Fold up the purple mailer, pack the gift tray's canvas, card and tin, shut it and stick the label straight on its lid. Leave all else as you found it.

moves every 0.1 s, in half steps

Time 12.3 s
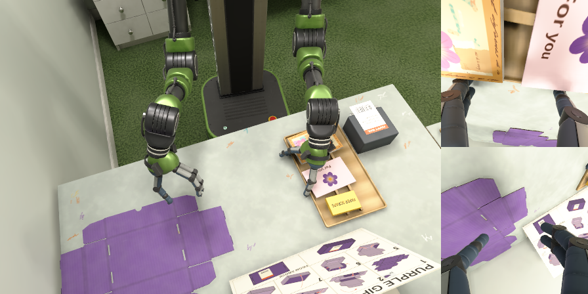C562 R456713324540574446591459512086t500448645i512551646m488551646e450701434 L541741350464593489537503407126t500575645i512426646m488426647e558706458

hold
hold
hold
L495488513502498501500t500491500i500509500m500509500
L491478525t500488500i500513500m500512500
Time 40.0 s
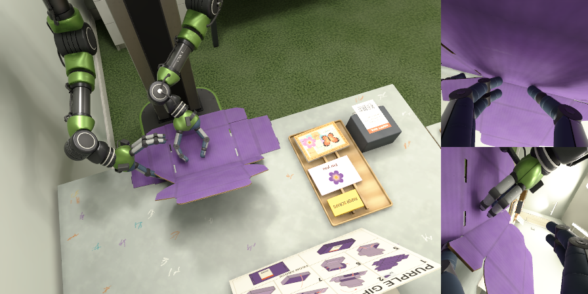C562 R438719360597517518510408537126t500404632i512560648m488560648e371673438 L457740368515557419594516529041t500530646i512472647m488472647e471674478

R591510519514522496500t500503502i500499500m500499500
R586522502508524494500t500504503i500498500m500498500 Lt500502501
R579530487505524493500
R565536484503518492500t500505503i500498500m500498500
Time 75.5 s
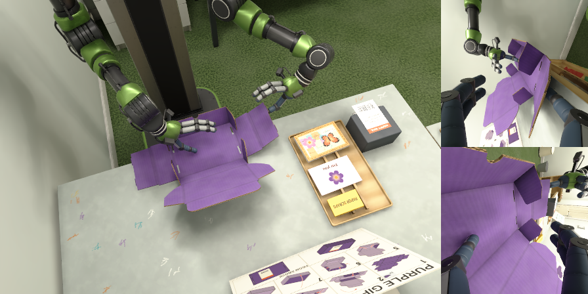C562 R465727376583556507554417516120t500431645i512568647m488568647e376673442 L514717401412521457520598506097t500559645i512445647m488444646e491672472

L437470457498500506500
L432488466496500511500
L433502473493500519500t500498500
L443514480489500530500t500498500
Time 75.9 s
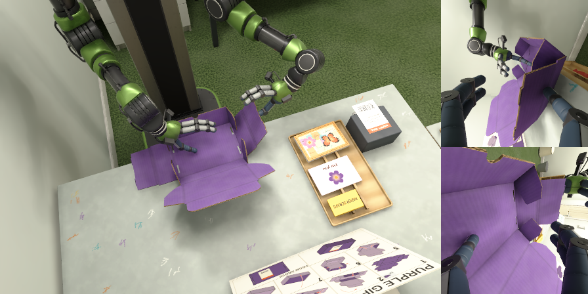C562 R465727376583556507554417516120t500431645i512568647m488568647e376673442 L504715395411514457514599504095t500557646i512445647m488444646e487672473

L455524484487500538500t500498500
L470530489486500546500
L486528493487500544500
L508508501493498519500
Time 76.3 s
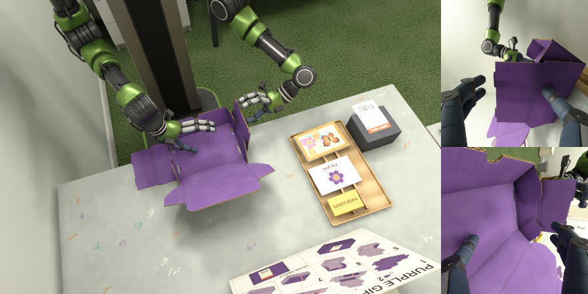C562 R465727376583556507554417516120t500431645i512568647m488568647e376673442 L499719394410489457489599496094t500555646i512445647m488444646e491671470

L533486509505498487500t500501500
L563474520512500464500
L588474528516500455500
L611476534516500455500
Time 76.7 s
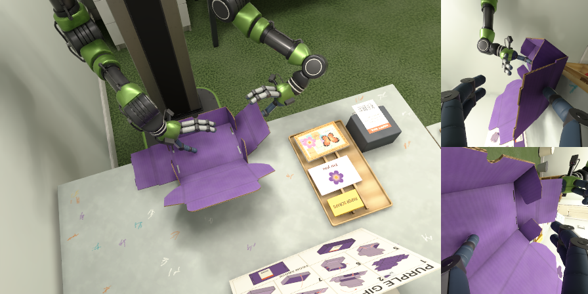C562 R465727376583555507554417516120t500431645i512568647m488568647e376673442 L510716397410507457507600502095t500557646i512445647m488444646e492671471

L618480537513500458500
L590486527510500472500
L550492515
hold
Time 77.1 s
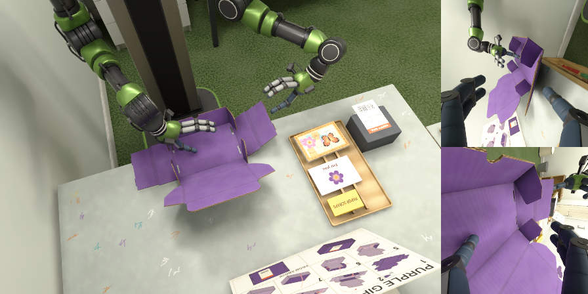C562 R465727376583556507554417516120t500431645i512568647m488568647e376673442 L524714402413523457522597507095t500557646i512445647m488444646e497670470

Rt500474487
hold
hold
R490502503 L481460481507500475500t500492500i500508500m500509500
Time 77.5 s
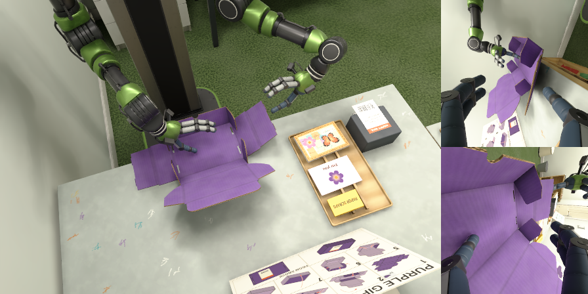C562 R465727376583556507554417516120t500431645i512568647m488568647e376673442 L524714402413524457523597507095t500557646i512445647m488444646e497670470

R489482507501496498500 L460424463514498454500t500488500i500511500m500512500
R489456507t500474487 L424414446516496442500t500488500i500511500m500512500
R483438505503500497500 L392432439515496446500t500489500i500511500m500512500
R469422498525514494500t500493496 L369468438510496459500t500488500i500512500m500512500
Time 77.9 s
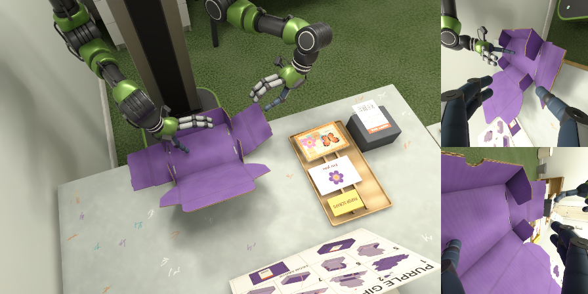C562 R464720377583555508553417515126t500406634i512568647m488568647e375674444 L512703393425553460551585516067t500543646i512458647m488459646e486673473

R451418489552530491500t500517509 L359494438506498470500t500488500i500512500m500512500
R441428475582546488500t500523512 L357514437505498479500t500488500i500512500m500511500
R440446460602556487500t500521510 L357524437504500482500t500496499i500503499m500503499
R451474441613562484500t500512505 L360540439504498482500t500486497i500511498m500511498
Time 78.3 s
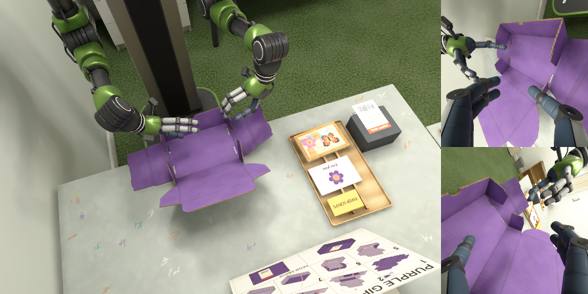C562 R455709372589545508545418464123t500427645i512568647m488568647e375673440 L489705383434564461562576520045t500531645i512468646m488469646e479673477

R462502425618562484500 L370558442504498482500t500497500i500502500m500501500
R473526419619562482500 L398590454503498484500t500488497i500510498m500509499
R483542422617558481500t500501500 L427616466502500488500t500504501i500499501m500499501
R491558442603548483500 L456620480503500492500t500504501
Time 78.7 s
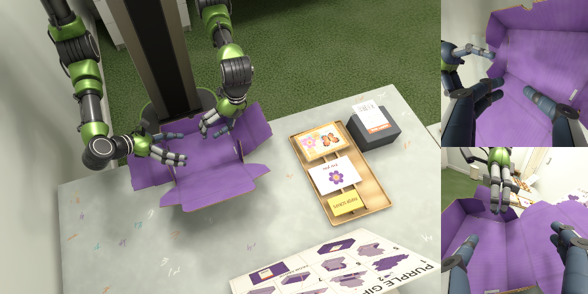C562 R451713359595532502515460410120t500431646i512568647m488568647e377670425 L473720375440570462568570522033t500524644i512474646m488474646e477674477

R501568462588536484500 L474610489502500494500i500497501
R507568481570526488500 L485590495
R505548493545516492500 L492572497
R503524499 L496554499
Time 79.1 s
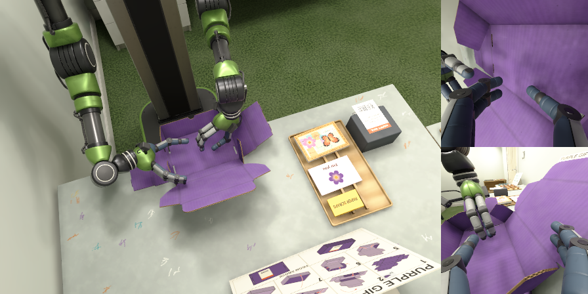C562 R452722355597525499500496400120t500431646i512568647m488568647e379665411 L470735373441572463569569522039t500529645i512472646m488473646e476673475

L499532502
R499500504502500501500
Lt500503501
R499500502 Lt500505501
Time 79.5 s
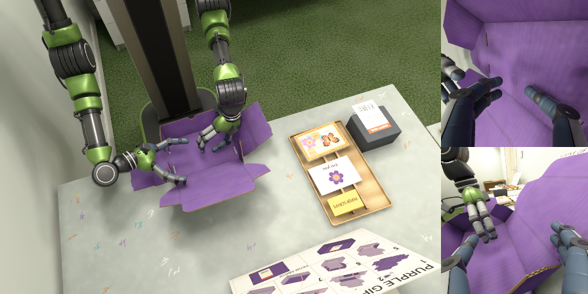C562 R452723355597525499500498400120t500431646i512568647m488568647e380664410 L470737373441572462569568522036t500525644i512472646m488473646e476673475

hold
Lt500507502
R490504505502500501500 L497506503t500508502
R476508513504500501500 L497510503t500509502
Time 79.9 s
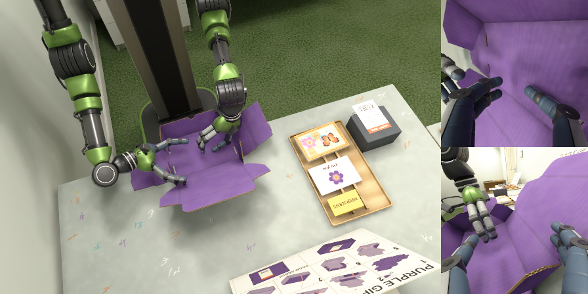C562 R451723355597525499500498400120t500431646i512568647m488568647e380664410 L470737373441572462570568522035t500525644i512472646m488473646e476673475

R471510522 L497512503
R477506530500500500500 Lt500510502
R483502536496500499500 Lt500512503
R485498543491500497500 L497510503t500513503
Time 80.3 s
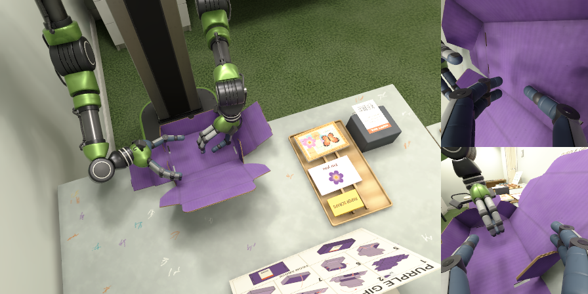C562 R447724360597525499500498400120t500431646i512568647m488568647e378666415 L471738373442572462570568522034t500524644i512472646m488473646e476673474

R484500547491500497500 Lt500514503
R483502549491500497500 Lt500515503
R484506547 Lt500517503
R485508543
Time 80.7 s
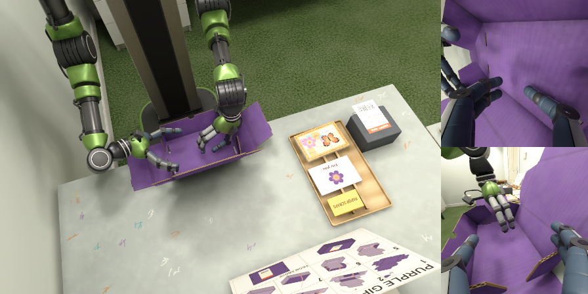C562 R445725368597524498500493400120t500431646i512568647m488568647e375670425 L471737373442572462570568522035t500524644i512472646m488473646e477673474

R488512536496500499500 Lt500519504
R491514525 Lt500519504
R497512516496500499500m500499500 Lt500520504
Lt500521503
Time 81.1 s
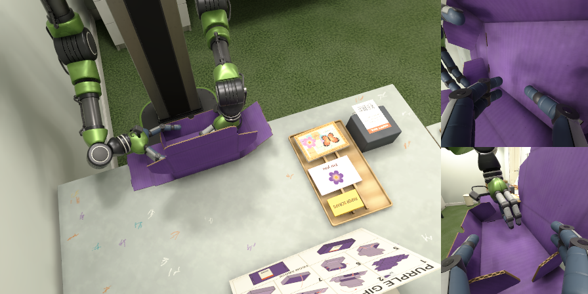C562 R443726372597523497499491400120t500431646i512568647m488568647e374671430 L470737373442572462570568522036t500525645i512472646m488473646e477673474

Lt500521503
Lt500522503
R500502500 Lt500523502
Lt500524502
Rt500506500i500495500m500493500
R499502497t500512500i500489500m500487500 Lt500525502
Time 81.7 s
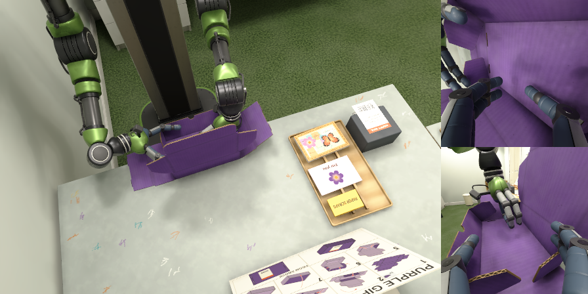C562 R443727372597523497499490401118t500432646i512567647m488567646e374671430 L470737373442572462570568522037t500526645i512472646m488473646e477673474

R498504495501498498500i500489500m500487500 Lt500525502
R498504493t500511499i500490499m500487500 Lt500526502
R501504490498500499500t500511500i500489500m500487501
R502504488498500499500t500512500i500489500m500487501 Lt500527502
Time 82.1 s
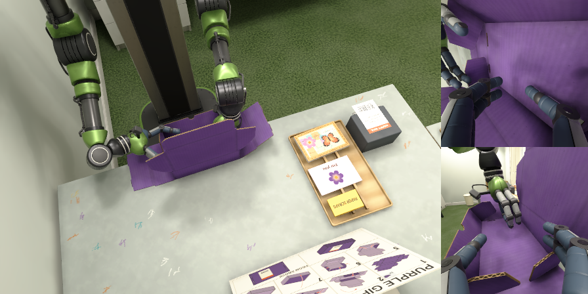C562 R443727371597522498500489401090t500446645i512553647m488553646e374671429 L470737373441572462570568522037t500526645i512472646m488473646e477673474

R505504487t500513500i500488500m500487500
R505506487498500499500t500512500i500488500m500488500
R504506489498500499500t500512500i500488500m500488500 Lt500528501
R504506489497500497500t500512500i500488500m500488500
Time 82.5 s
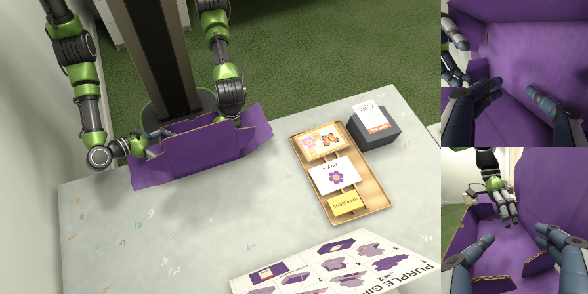C562 R443727369597522497500487401062t500460645i512540647m488540647e374671427 L470737373441572462570568522037t500527645i512472646m488473646e477673474

R504508489495500496500t500512500i500488500m500488500 Lt500529501
R505508487493500495500t500505500i500489500m500488500
R504508489492500497500t500505500i500495500m500495500
R503508492t500504500i500496500m500495500 Lt500529501
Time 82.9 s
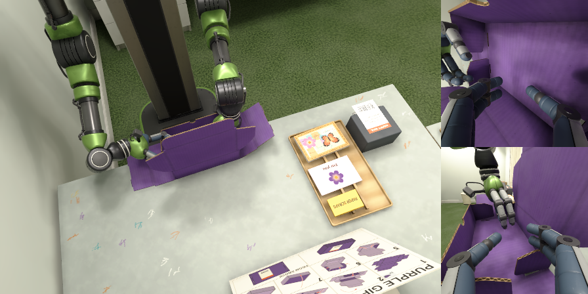C562 R444727367598520496500483401041t500470646i512527647m488530647e375670425 L470737373441572462570568522038t500528645i512472646m488473646e477673474

Rt500502500m500499500
Rt500507498i500494499m500494499
Rt500511497i500490498m500491498
Rm500491498 Lt500530501
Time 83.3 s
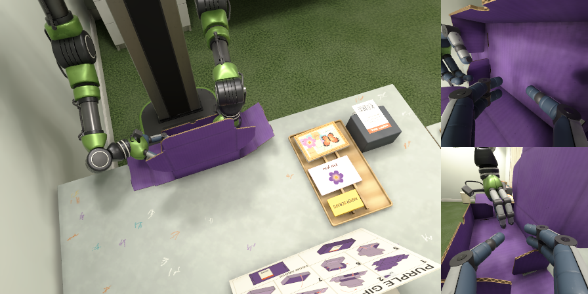C562 R444727367598520496500482402030t500477644i512522646m488526646e375670425 L470737373441572462570568522038t500528645i512472646m488473646e477673474

Rt500505499i500497499m500494499
Rt500499501i500502500
Rt500496501m500498500
Rt500495502i500504501m500499501 L501516504t500532500i500498500m500498500
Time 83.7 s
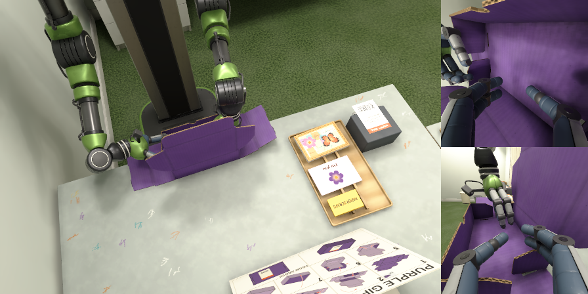C562 R444727367598520496499481402024t500481644i512520645m488524646e375670425 L470736373441572462570568522038t500528645i512472646m488473646e477673474

Rt500495501i500504501m500500501 L497482508t500542497i500490500m500490500
L492432510499500504500t500551493i500482500m500482500
L502386520499500508500t500556489i500475500m500475500
Rt500498500 L518358527498500512500t500542488i500479500m500479500
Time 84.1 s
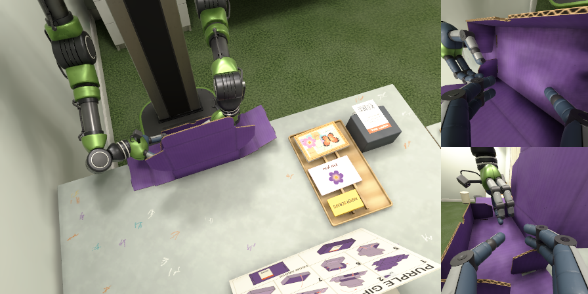C562 R444727366598520496500481402031t500476645i512523646m488524647e375670425 L469728374441571462569569522095t500570642i512457647m488457647e476674476

Ri500501500 L550360539495500515500t500503500
Rm500501500 L582384552494502517500t500479507
L614424561495502520500t500474509
L636460566495504520500t500482505
